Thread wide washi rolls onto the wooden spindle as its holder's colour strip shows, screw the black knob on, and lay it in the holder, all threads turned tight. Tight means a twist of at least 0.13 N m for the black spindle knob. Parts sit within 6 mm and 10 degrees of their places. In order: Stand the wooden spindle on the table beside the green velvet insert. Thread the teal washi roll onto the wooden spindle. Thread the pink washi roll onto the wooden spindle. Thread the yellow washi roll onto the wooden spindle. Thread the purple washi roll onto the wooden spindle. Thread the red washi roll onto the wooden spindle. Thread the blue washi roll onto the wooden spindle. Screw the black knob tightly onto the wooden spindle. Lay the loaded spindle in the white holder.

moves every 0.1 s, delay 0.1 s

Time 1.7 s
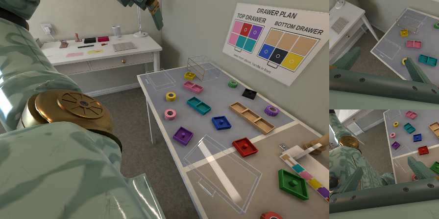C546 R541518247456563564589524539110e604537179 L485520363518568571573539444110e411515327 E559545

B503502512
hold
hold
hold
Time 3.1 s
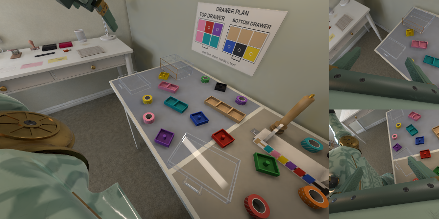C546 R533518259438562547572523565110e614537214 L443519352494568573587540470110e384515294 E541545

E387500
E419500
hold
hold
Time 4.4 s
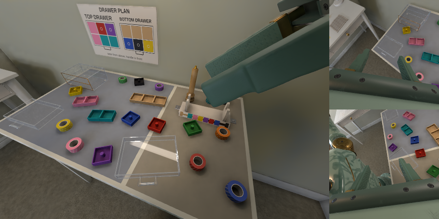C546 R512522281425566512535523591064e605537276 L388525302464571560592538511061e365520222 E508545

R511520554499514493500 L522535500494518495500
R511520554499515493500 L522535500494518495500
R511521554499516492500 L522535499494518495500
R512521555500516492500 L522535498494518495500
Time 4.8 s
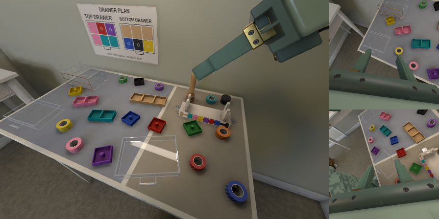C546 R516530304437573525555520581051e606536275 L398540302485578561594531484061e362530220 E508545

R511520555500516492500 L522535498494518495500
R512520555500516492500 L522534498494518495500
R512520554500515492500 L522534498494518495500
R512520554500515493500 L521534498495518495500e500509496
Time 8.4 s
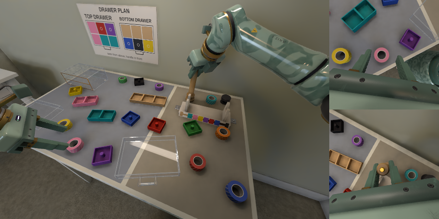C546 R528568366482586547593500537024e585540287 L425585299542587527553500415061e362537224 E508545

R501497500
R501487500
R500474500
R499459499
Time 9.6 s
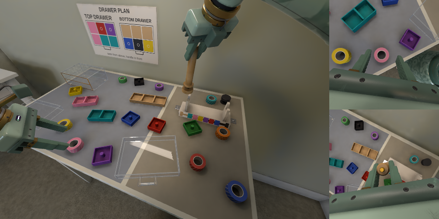C546 R517541340482586548593500536024e587523283 L425585299542586527553500415061e361537224 E508545

R476507449
R480520456499500500500
R485533465
R491536479
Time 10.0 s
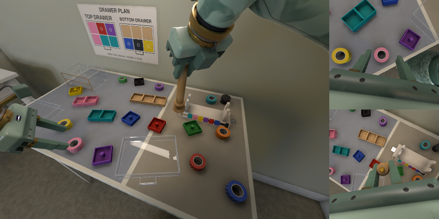C546 R509549322482586547593500536024e587525284 L425585299542586527553500415061e362537224 E508545

R496530491
R499517498
R500506499
hold
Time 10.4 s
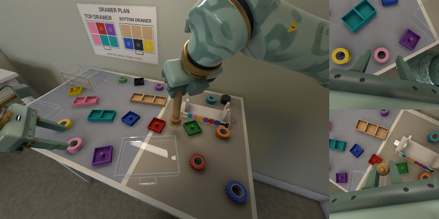C546 R508557320482586547593500536024e588530285 L425585299542587527553500415061e362537224 E508545

hold
R501510500
R500520500
R500523499
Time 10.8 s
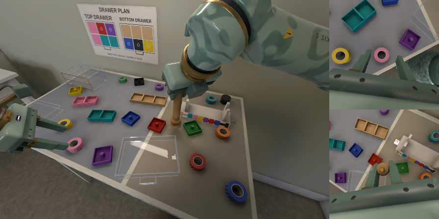C546 R508560320482586547593500536024e588531285 L425585299542586527553500415061e362537224 E508545

R500520499
R500514499
R500509499
R500504499
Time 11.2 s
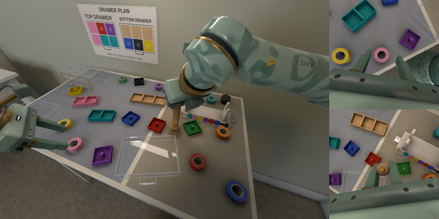C546 R508568320482586547593500536024e589537285 L425585299542587527553500415061e362537224 E508545

hold
hold
R500500500499500500500
hold
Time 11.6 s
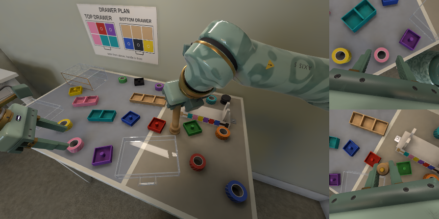C546 R508568320482586547593500536024e589537285 L425585299542587527553500415061e362537224 E508545

R500500499
R500500499500500500527
hold
hold
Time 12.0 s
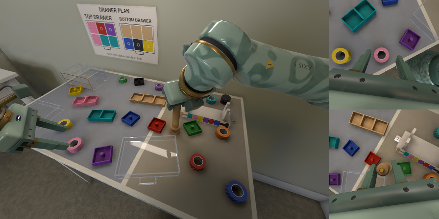C546 R508568320482586547593500536051e589537285 L425585299542587527553500415061e362537224 E508545

hold
R500497499
R500488499
R500475500e497488500
R500460500
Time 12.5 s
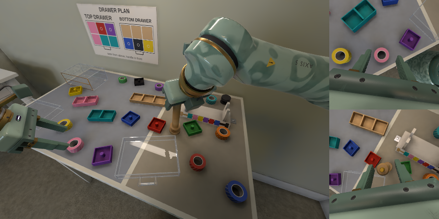C546 R508567320482586547593500536051e589536285 L425585299542587527553500415061e362537224 E508545

R502453502500499500500
R512464510500496500500
R522484519500492500500
R531505527500489500500
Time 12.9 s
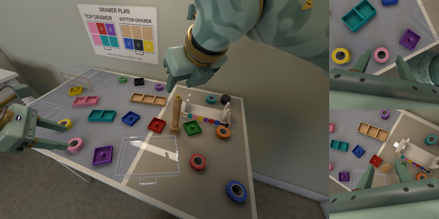C546 R510551322481587546592500539051e589527284 L426586299542586527553500415061e362537224 E508545

R535519530500487501500
R537526530500486501500
R536528530501486500510
R535530529501487500500
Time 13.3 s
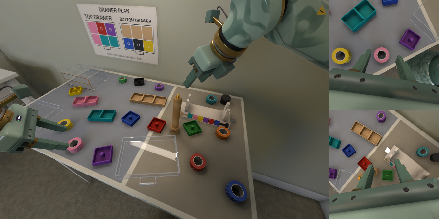C546 R523556334472587541584501555051e599535280 L425585299542587527553500415061e361537224 E508545

R534531528500487500500
R534532528500487500500
R533533527501486500500
R533534527501486500500
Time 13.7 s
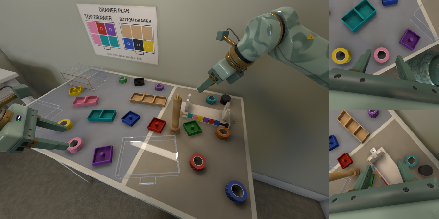C546 R539571348464587534570501572061e605546276 L425585299542586527553500415061e361537224 E508545

R532533525501487500500
R526528521501490500500
R518521515501492500500
R509510507
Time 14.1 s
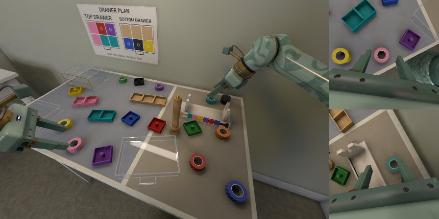C546 R551584358458586528556500583061e603550277 L425585299542587527553500415061e361537224 E508545

hold
hold
hold
R500500500
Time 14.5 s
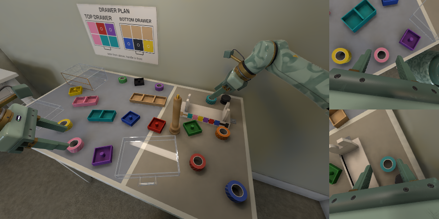C546 R553586359458586527554500584061e603550277 L425585299542587527553500415061e362537224 E508545

hold
R500504502
R499513505
R499521506
R499524504
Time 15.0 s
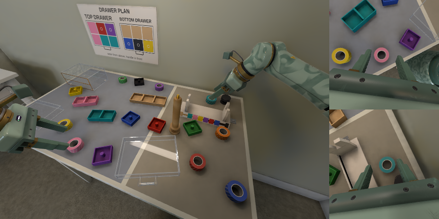C546 R553588360458586527554500584061e602552278 L425585299542587527553500415061e362537224 E508545

R500520502
R500512500
R500505500
hold
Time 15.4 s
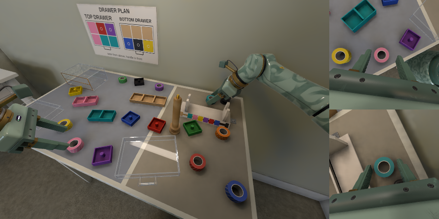C546 R552597362458586527554500584061e600556278 L425585299542587527553500415061e362537224 E508545

R500500499
R500500499500500500481
hold
hold
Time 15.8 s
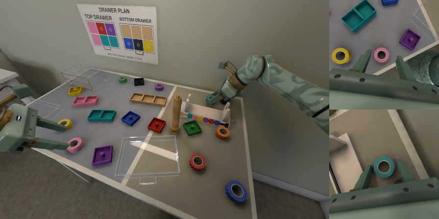C546 R552597362458586527554500584045e601556278 L425585299542587527553500415061e362537224 E508545

hold
R499497500
R499487500
R499474499
R495461494
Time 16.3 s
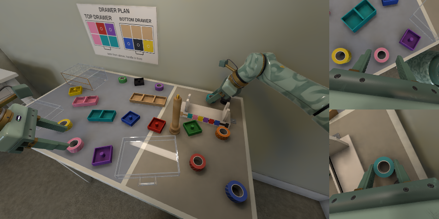C546 R552592362458586527554500584045e601553278 L425585299542587527553500415061e362537224 E508545

R488452488
R478453479
R471459472e505486498
R467465469499500500500
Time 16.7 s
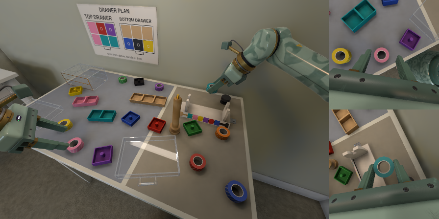C546 R546576355458586528555499584045e603546278 L425586299542587527553500415061e362537224 E508545

R466466468
R466466468
R465467467500501500500
R464470466
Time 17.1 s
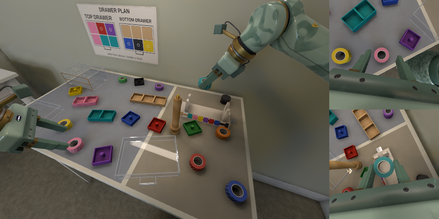C546 R532562342458587528555500583045e603541277 L425585299542587527553500415061e362537224 E508545

R463473465
R461479463
R462487463499500501500
R468494469
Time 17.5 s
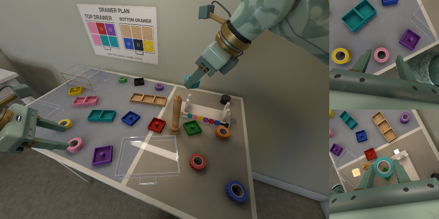C546 R515552325459587528556500583045e598534280 L425586299542587527553500415061e362537224 E508545

R476499477
R487500487500500500500
R495500495
hold
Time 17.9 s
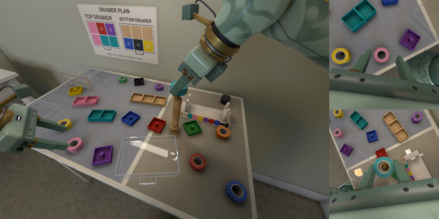C546 R508552319459587528556500583045e595533282 L426586299542587527553500415061e362537224 E508545

hold
R500505499 L500504501
R500511499 L501508502
R500515499 L502511502
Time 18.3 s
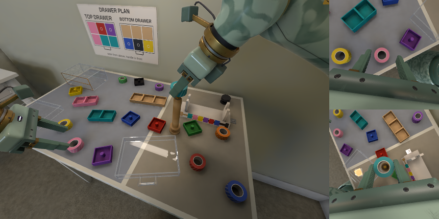C546 R508554319459587528556500583045e595535282 L426587299542586527553500415061e361537225 E508545

R500516499 L502511502
R500520499 L501511501
R500526499 L500511501
R500534499e503525499 L500511500
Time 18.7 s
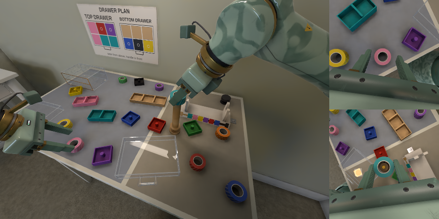C546 R508563319459586528556500583045e596540282 L426592300542586527553500415061e361537226 E508545

R500540499 L500511500
R500543499 L501510500
R501541498 L500509500
R501536498 L500506500
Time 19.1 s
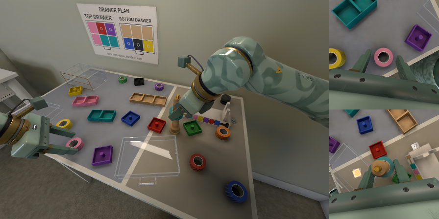C546 R508580319459587528556500583045e598551280 L426596300542586527554500416061e361537227 E508545

R500528499 L500504499
R500518499 L500502499
R500508499 L500502499
R500503499
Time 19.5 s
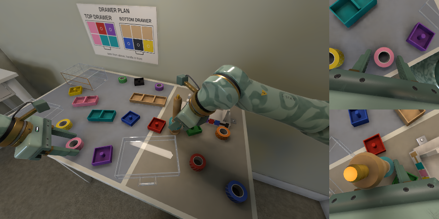C546 R508588319459586528556500583045e598556279 L426598300542586527554500416061e361537227 E508545

hold
hold
R500499500500500500516 L500499500500501500481
hold
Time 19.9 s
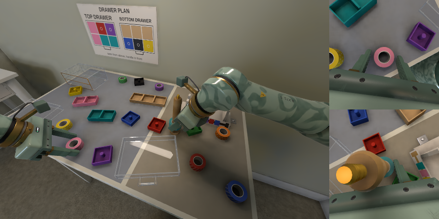C546 R508589319459586528556500583051e598557279 L426598300542587527553500415058e361537228 E508545

L500500500500500500500
R500499499
R501498499 L501498499
R505493496 L501488499e500503498
R511486492 L502476500
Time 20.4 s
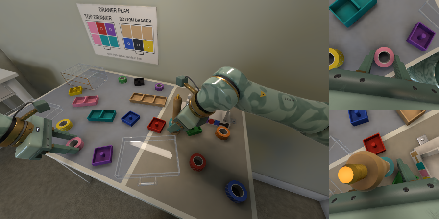C546 R508589319459587528556500583061e599556279 L426598300542587527553500415044e361538227 E508545

R520477487 L508463501
R528471484499499499500 L518456504
R536472486498496497500 L532458507
R541476489497493496500 L542466509
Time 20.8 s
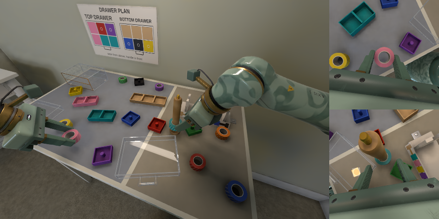C546 R516581314459587528556500583061e605552275 L430585301542587527553500415044e361538230 E508545

R544480492497491495500 L548472510
R544481494496490494500 L551475510
R536485495497492495500 L551475510
R525490497498494497500 L550475511500500499500e530496563
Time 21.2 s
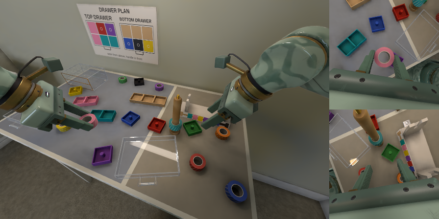C546 R535571311463591519545500589061e617543265 L451571306542587526553500415044e368542261 E508545

R514495498 L550476511e535490558
R505498499499499499500 L550476510
L550476510
L550476510
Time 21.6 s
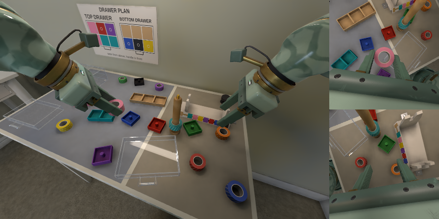C546 R540569310464592516541500591061e619541264 L472561311542587526553500415044e384536284 E508545

R500499500 L551478510
L551481510
L552487511
L551493511
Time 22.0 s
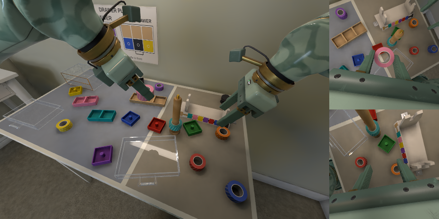C546 R540569310464592516541500591061e618541264 L493552315542587526553500415044e405530298 E508545

L543497509
L532500506
L516501503
hold
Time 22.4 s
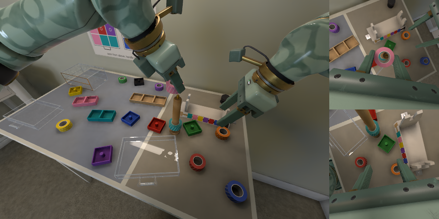C546 R540569310464592516541500591061e618541264 L509552319542587526553500415044e418527303 E508545

hold
hold
L501505497
L501509495
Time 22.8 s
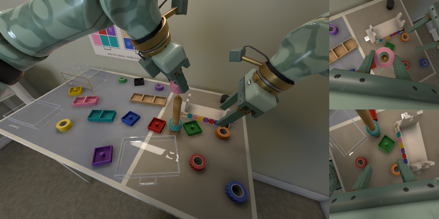C546 R540569310464592516541500591061e619541264 L509552319542587526553500415044e418528303 E508545

L500512495
L500513497
L500515498
L500518499
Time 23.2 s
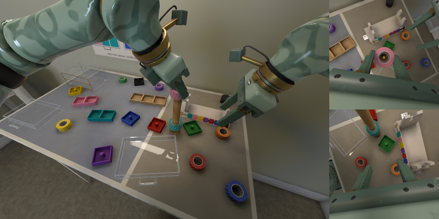C546 R540569310464592516541500591061e619541264 L510557318542587527553500415044e418531303 E508545

L500526499
L499535500
L499540500
L500538500
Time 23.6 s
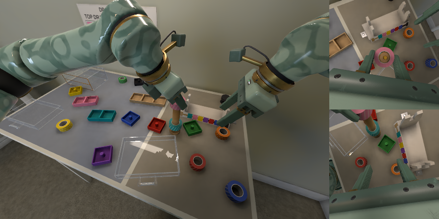C546 R540569310464592516541500591061e619541264 L510568318542587526553500415044e416537304 E508545

L500533499
L500525499
L500515499
L500508499500500500516
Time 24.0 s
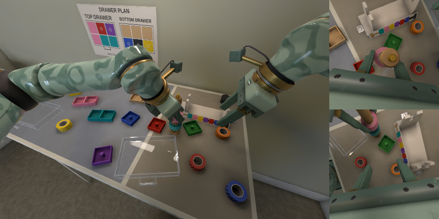C546 R540569310464592516541500591061e619541264 L510583318542587526553500415044e415546303 E508545

hold
hold
hold
L498498499
L492491495
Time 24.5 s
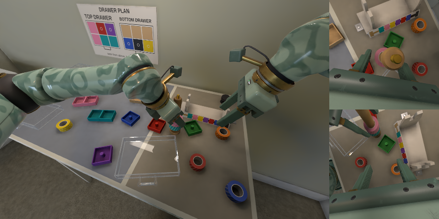C546 R540569310464592516541500591061e619541264 L510584318542587526553500415060e415547303 E508545

L484482490
L471475487500498500500
L460474487500495500500
L449485493499490501500
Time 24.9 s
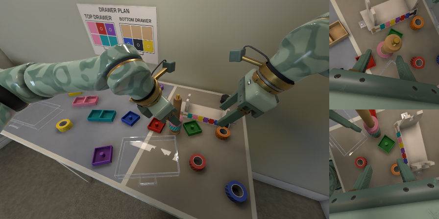C546 R540569310464592516541500591061e618541264 L501576314542587527555500416060e405542299 E508545

L443499500498486501500
L441507505498484501500
L440508505498483501500
L440508505498483502500
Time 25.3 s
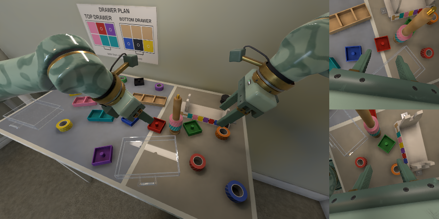C546 R540569310464592516541500591061e619541264 L481575313536587533568499427060e391542290 E508545

L440508505498483502500
L440508506498483502500
L439508505498483501500
L439509505498482501500
